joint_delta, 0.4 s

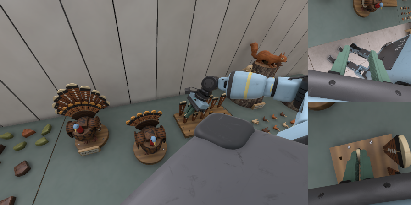R joints 124 96 -122 105 106 -60 -63, 371 -482 95, 17 37 -91, 91 -42 0, 5. L joints 79 73 -21 123 -47 90 13, 329 257 410, 0 -70 -71, -72 -49 48, 37. Torso joints 458. Base. Head -40 42. Camera 146 -54 582, 57 -48 -66, -64 -77 0

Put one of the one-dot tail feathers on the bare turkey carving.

R506508519508498477509495 B500500500
